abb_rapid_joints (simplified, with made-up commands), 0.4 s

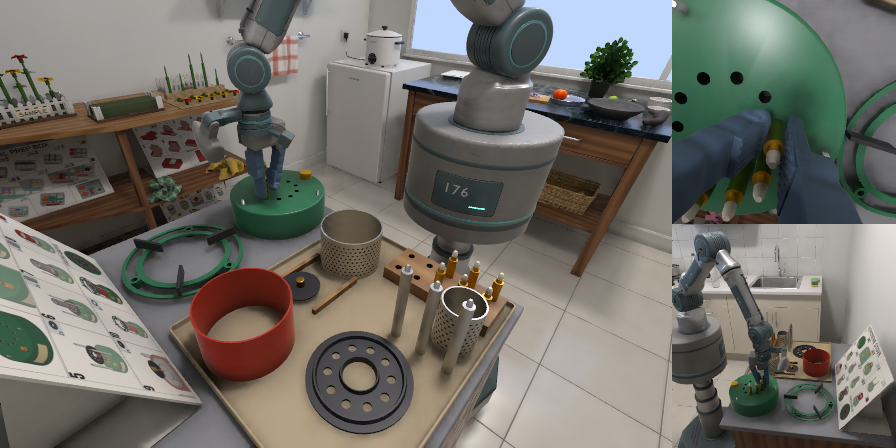R joints 48 44 105 0 31 59, 389 -402 93, 0 1 -100, 95 -30 -1, 13. Torso joints 272. Base. Camera 917 19 454, -75 -35 -56, -43 90 2
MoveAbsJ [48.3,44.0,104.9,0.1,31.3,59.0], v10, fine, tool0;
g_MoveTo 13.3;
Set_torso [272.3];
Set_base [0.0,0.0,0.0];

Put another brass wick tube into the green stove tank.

MoveAbsJ [48.3,44.1,104.9,0.0,31.2,59.0], v10, fine, tool0;
g_MoveTo 28.3;
Set_base [0.0,-0.1,0.0];
